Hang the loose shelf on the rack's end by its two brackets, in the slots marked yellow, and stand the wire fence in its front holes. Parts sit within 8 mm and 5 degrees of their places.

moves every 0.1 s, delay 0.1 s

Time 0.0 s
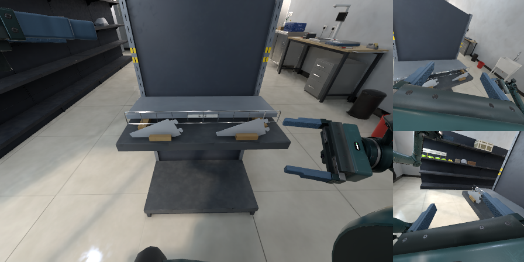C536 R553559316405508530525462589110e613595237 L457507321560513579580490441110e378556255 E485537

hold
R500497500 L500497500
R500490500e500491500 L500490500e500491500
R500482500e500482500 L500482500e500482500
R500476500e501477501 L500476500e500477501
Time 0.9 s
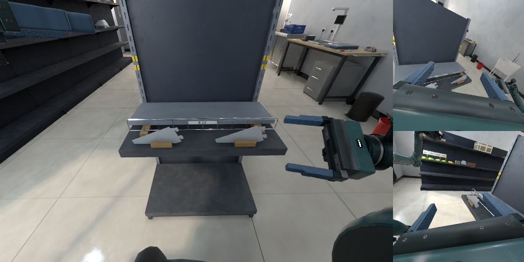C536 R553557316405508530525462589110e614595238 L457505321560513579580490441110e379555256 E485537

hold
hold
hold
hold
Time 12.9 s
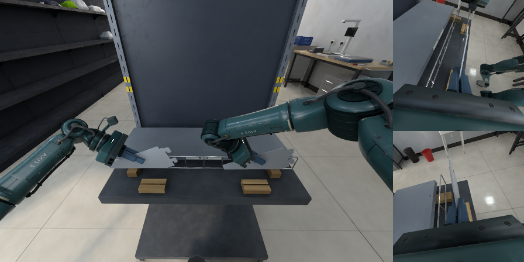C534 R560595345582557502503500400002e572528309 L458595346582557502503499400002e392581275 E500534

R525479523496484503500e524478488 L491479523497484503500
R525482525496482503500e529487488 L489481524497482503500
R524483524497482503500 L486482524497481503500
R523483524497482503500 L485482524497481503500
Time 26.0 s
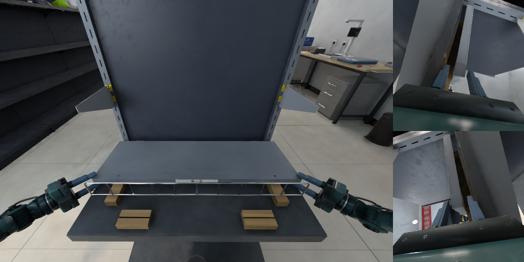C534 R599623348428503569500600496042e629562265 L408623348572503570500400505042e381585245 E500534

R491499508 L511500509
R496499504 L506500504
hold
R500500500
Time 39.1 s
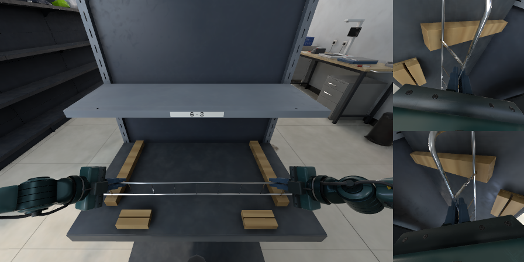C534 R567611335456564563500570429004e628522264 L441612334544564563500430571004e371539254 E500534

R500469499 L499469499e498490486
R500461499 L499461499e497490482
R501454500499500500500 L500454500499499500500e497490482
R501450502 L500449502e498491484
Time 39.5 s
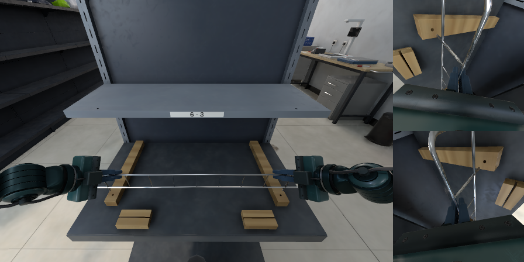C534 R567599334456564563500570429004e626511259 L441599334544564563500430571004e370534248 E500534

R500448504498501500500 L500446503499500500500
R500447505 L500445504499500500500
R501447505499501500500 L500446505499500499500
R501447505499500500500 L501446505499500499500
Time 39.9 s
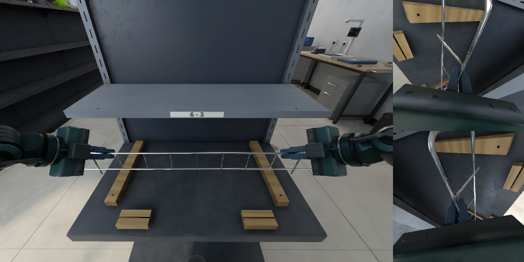C534 R567577336456565561500569427004e619495249 L441577335543566562500431573004e370529243 E500534

R501447506499500500500 L501446505499500499500
R500447506499500500500 L500446505499500500500
R500447506498501500500e486486485 L500446505499500500500
R500448508e494494490 L501448507499500500500
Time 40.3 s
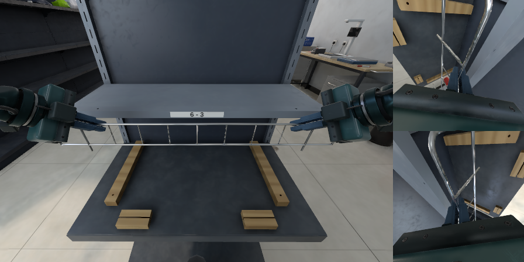C534 R567554338455566560500567426004e612486239 L441554337544567560500433574004e373519243 E500534

R501451514e500500500 L501451513499500500500
R501457521500500500500e503504512 L501456520
R500468529e504506524 L501467528
R500480533500501500500e504508530 L501479533
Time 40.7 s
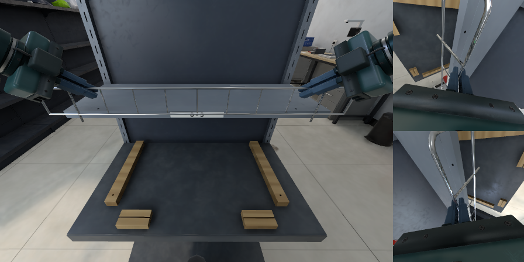C534 R567533343456568559501566425004e611485239 L441534342544568559500434575004e378507247 E500534

R500493532e503509531 L500493532
R500502527e500507526 L500503527500499500500
R499506520e499505519 L500506520
R499505512e500504512 L500505513
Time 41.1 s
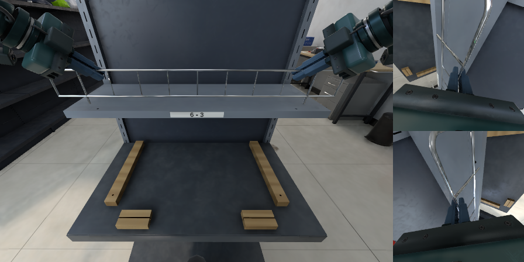C534 R567529356456568558500565424004e612489251 L441529355544568559500435576004e384502256 E500534

R500502505 L500503505
R500500501
hold
hold
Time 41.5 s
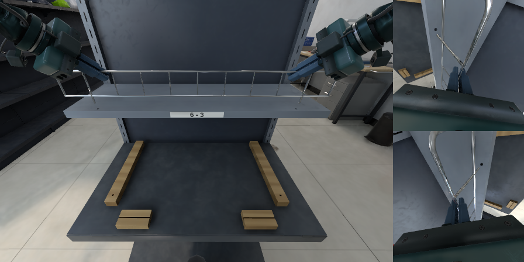C534 R567530360456568559500566424004e612490255 L441531359544568559500434576004e385502259 E500534

R499501500 L499502501500500500500
R499502501 L499503502
R499505501 L499505503
R499506501 L500507503
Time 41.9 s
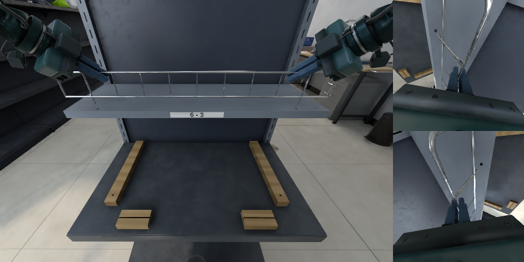C534 R567531360456568559500566425004e612490255 L441531359544568559500434575004e385502259 E500534

R500505500 L500506502
R499503500 L500504500
hold
L500500500
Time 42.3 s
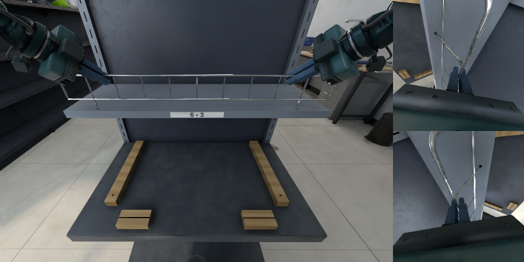C534 R567533360456568559500566425004e612490255 L441534360544568559500434575004e385503260 E500534

hold
hold
R500500499 L500500500
R500501499 L500501500
R500503499 L500503500
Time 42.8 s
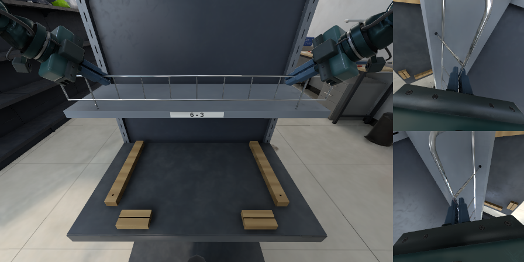C534 R567533360456568559500566425004e612490255 L441534360544568559500434575004e385503260 E500534

R500504500 L500504500
R500504500 L500504500
R500503500 L500504500
R500502499
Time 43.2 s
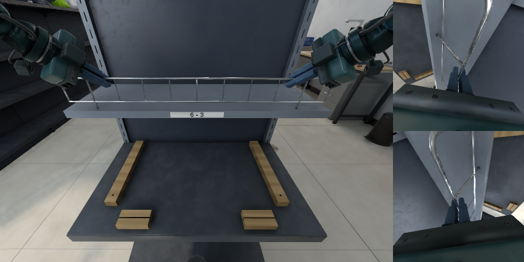C534 R567535360456568559500566425004e612490256 L441535360544568559500434575004e385503260 E500534

hold
hold
hold
R500502500 L500502500
R500505501499500501500 L500505501499499500500
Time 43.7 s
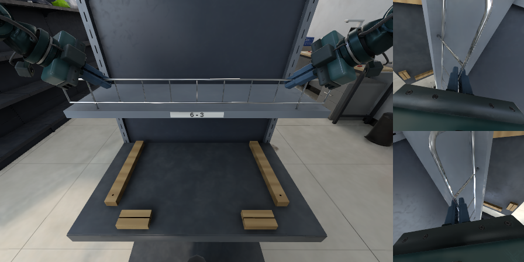C534 R567536360456568559500566425004e612491256 L441536360544568559500434575004e385503260 E500534

R500508501498500501500 L500509501498499500500
R500509501497500501500 L500510502498499500500
R500508501 L500508501498499500500
R500505501498500501500 L500505501497499500500
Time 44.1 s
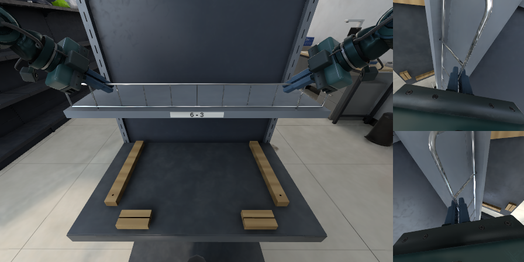C534 R567539361456570557500563423004e612491257 L441540360544569557500436577004e385504261 E500534

R500502501498500501500 L500502501
R500500501498501501500 L500500501
L500500501499500500500
hold
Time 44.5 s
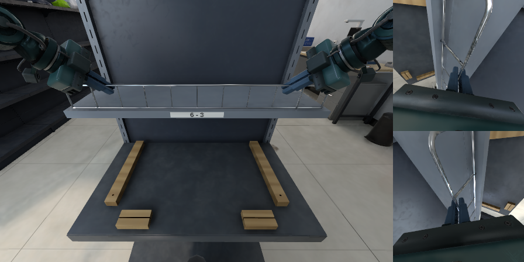C534 R567540361456571555500561421004e612491259 L441541361544571555500438579004e386503262 E500534

R500500500
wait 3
R500501500500500500516 L500500500500500500516
hold
R500500500
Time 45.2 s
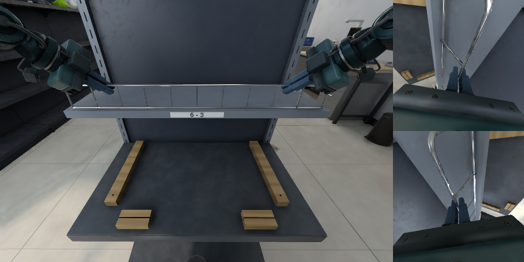C534 R567540361456571555500561421007e612491259 L441541361544571555500439579010e386503262 E500534

hold
R501498499500500500517 L499498499500500500517
R503495496 L497495496
R507489491500500500523 L493489491500500500523
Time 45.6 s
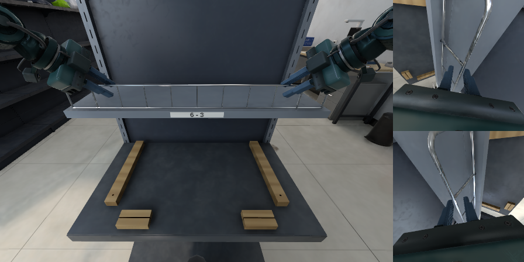C534 R567540361456571555500561421029e612491259 L441541361544571555500439579029e386503262 E500534

R510483485 L489483485
R513478479500500500519 L486477478500500500519
R515474472 L484475472
R516474468500500500509 L484474468500500500509
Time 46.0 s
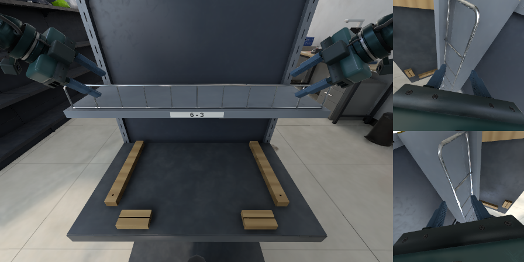C534 R571533355456571555500561421061e614491251 L436534355544571555500439579061e383504256 E500534

R515475466 L485475466e487512476
R513479471 L487479471
R509486479 L491486479
R505493489 L495493489
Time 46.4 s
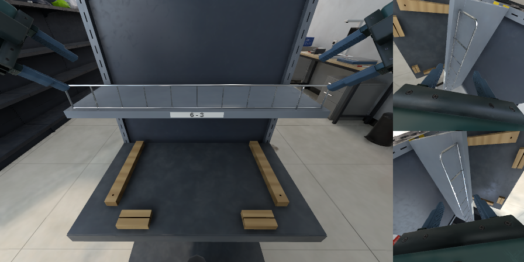C534 R577523342456570556499562421070e618492238 L430523341544571555500438579070e378508246 E500534

R502497496e502503497 L498497496
Re501502501
hold
hold
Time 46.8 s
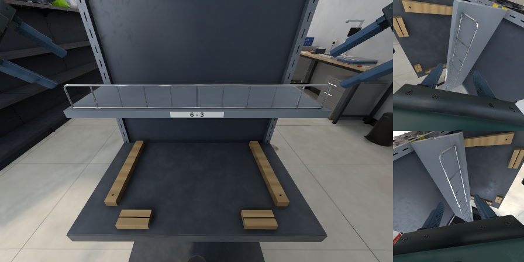C534 R579520338456571555500561421070e619493235 L429521338544571555500439579070e377509243 E500534

hold
hold
hold
hold
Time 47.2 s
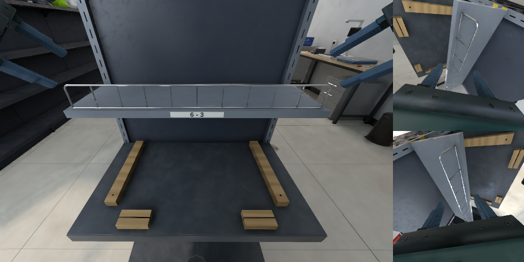C534 R579520338456571555500561421070e619493235 L429521338544571555500439579070e377509244 E500534

hold
hold
hold
hold
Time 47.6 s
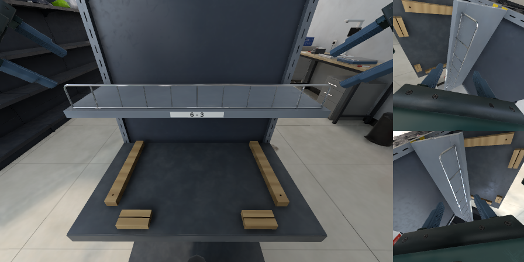C534 R579520338456571555500561421070e619493235 L429521338544571555500439579070e377509244 E500534

done
